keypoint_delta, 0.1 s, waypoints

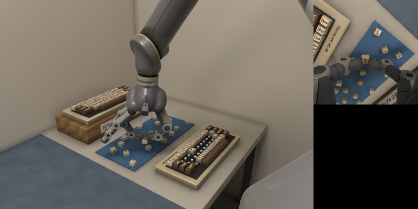R -39 432 715, -7 100 1, -100 -7 6, 8, tips 0 -18 158, 30 114 165, 0 14 160, -30 115 164. Camera 497, 0 41 91, 100 0 0

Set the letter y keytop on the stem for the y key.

R524499501497500497510501511t500501499i500500500m500499500r500499501
